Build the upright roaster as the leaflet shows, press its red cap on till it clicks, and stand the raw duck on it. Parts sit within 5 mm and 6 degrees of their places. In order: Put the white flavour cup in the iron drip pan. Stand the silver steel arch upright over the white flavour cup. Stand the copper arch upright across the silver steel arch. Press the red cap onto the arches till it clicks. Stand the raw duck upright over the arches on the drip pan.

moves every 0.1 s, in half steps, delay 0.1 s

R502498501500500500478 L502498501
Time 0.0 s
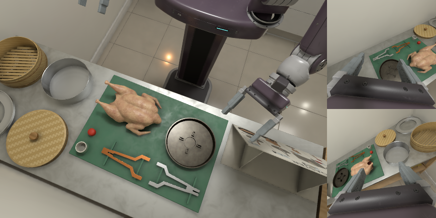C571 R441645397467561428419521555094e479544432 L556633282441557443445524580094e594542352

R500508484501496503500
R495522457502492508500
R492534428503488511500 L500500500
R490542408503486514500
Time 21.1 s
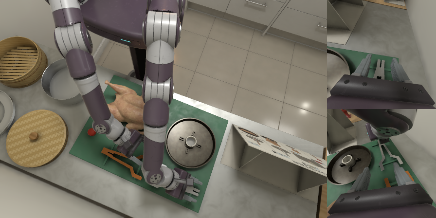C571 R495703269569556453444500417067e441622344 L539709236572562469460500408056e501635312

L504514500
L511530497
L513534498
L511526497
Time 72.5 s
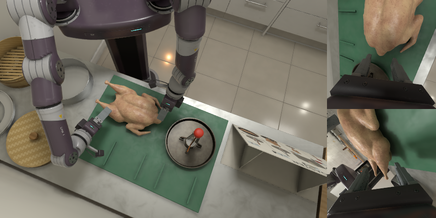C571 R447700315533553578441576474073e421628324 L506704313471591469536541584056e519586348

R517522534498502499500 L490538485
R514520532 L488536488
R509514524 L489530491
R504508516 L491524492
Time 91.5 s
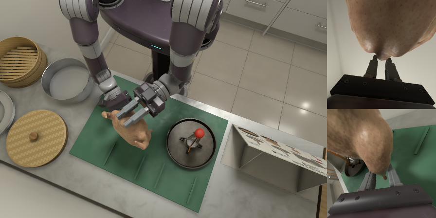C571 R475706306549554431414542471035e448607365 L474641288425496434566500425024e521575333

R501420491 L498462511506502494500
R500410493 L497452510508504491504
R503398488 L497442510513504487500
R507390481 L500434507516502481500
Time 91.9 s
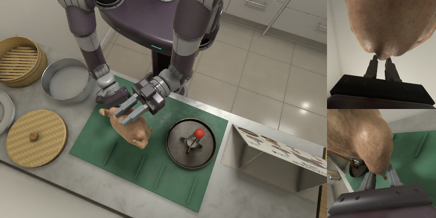C571 R475695307549555432414542472035e448596369 L474631287424501434566500424023e525561343

R516394473489498498500 L508428502516502481500
R522382471489498498490 L515426498514502485500
R533380468490496497500 L527426490509500489504
R543384463 L538428488
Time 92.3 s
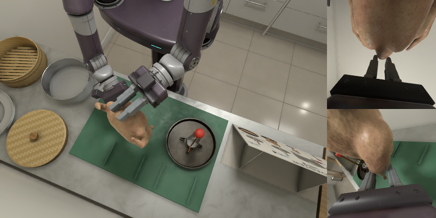C571 R478677304549554431414543472035e451582375 L476614285425515435565499424023e534548363

R555394458489496496500 L547436484503500495500
R564400459489496496500 L555444482
R572404462489492496500 L564452482503496495500
R579410466489490496500 L572458485503492495500
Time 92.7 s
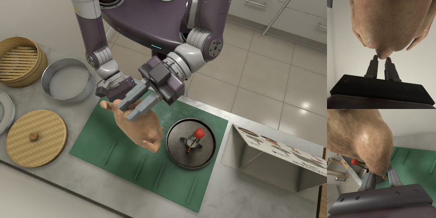C571 R489663298551553432415544471035e457575378 L487599280426517435566497425022e537545372

R586420473489486496500 L580468492502488497500
R592430478489484496500 L585478498504486498500
R595440485489482496500 L590488502505484496500
R595450489490482494500 L591498508505484496500
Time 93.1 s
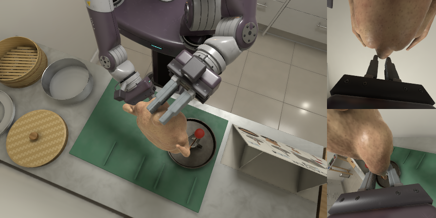C571 R507655294558552437419545463035e463573376 L505591277433517428572495431022e536544377

R593460497490482494500 L587510515504484498500
R585468502490482494500 L580518518504484498500
R574476505490484494500e514504497 L569526521505486499500e500488484
R561480504489486496500e525522489 L555530521505490499500
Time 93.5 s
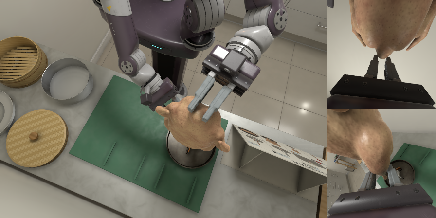C571 R525655295566551444425547453035e470577373 L524591278443518420580494441022e534543378

R547484503490490497500e522520487 L540534519505492499500e507496481
R534482502490492497500e517516491 L526532515e508500484
R520470498e510506495 L511520513504498500500e506498490
R510464495e504502498 Le503500495
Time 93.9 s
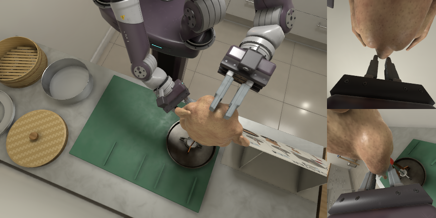C571 R533660297569551449428547449035e473580371 L533595280447518417584493446022e535543375

Re502500501
hold
hold
R506472494491496495500 L494522510507500500500
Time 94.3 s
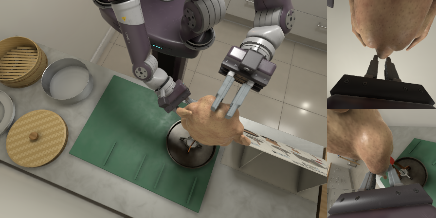C571 R533660297569551449428547449035e473580371 L533595280448518417584493446022e535543375

R502486497491494495500 L489538510508498498500
R500500496491494495500 L487550511508498498500
R501508494491496495500 L487556511508498498500e516500473
R504512493 L491562511e523502462
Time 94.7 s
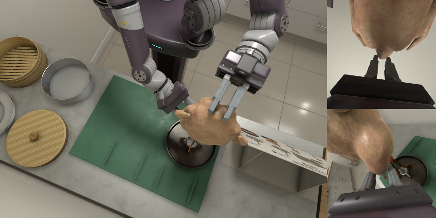C571 R532666298571550451430549448035e473585368 L532601280450520416585493448022e537543372

R504512493 L493560512e527506455
R505506491 L495554513e525508459
R505496491 L495546513e521508466
R505482491 L493530512e513506478
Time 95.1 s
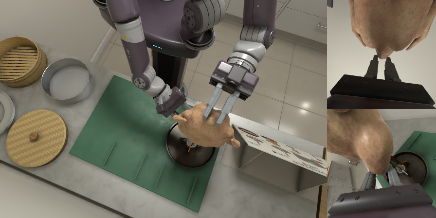C571 R532675298571550451430549448035e474592366 L532611280451520416585493448022e541544364

L493516512e506504490
Le504500493
R508462491
R509464489 L496512511
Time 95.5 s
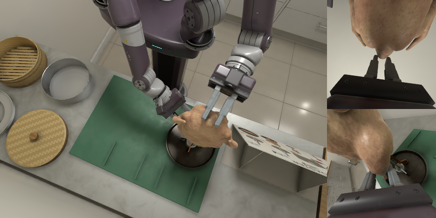C571 R532677299571550451430549448035e474592366 L532613280450520416585493448022e542544364

R509474489 L496522511505502499500
R512486488490500494500 L494534510
R512500488 L494548510505504499500
R510510487490500494500 L494558510
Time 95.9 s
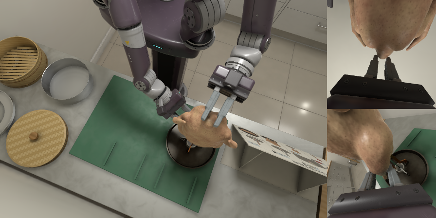C571 R533681299571550451430549448035e475596364 L532616280450521416585492448022e544546359

R509516489 L496564511
R507518488e504516493 L495566513e530534450
R504516489 L495564513
R506512490 L495560513
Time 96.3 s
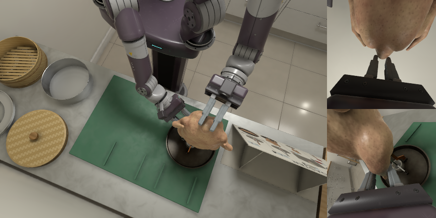C571 R533692299571550451430550449035e477606361 L532628280450520416585492447022e550552349

R505504487 L492550514
R505496487 L492542514
R505480487 L495528513
L495516513
